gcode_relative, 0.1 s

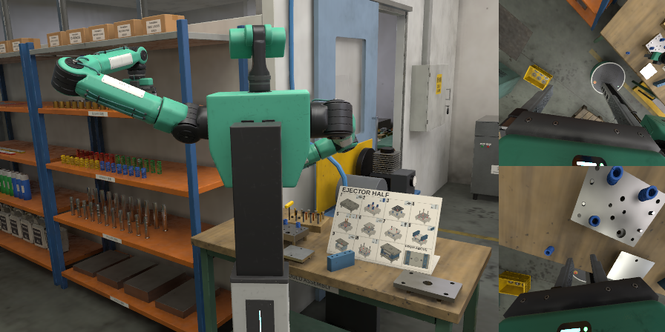R 424 20 127, 0 1 -100, -3 -100 -1, 33. L 298 499 645, 0 0 -100, 0 -100 0, 110. Base. Camera -1370 -113 773, 97 10 -22, 10 -99 -4

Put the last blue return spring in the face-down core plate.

T1 G91 G1 X0.8 Y1.9 Z-0.4 A-0.1 B0.0 C0.0 S32.7
T2 G91 G1 X1.3 Y2.9 Z-1.3 A-0.2 B0.1 C0.0 S110.0
M100 (base) 13.0 20.0 0.0
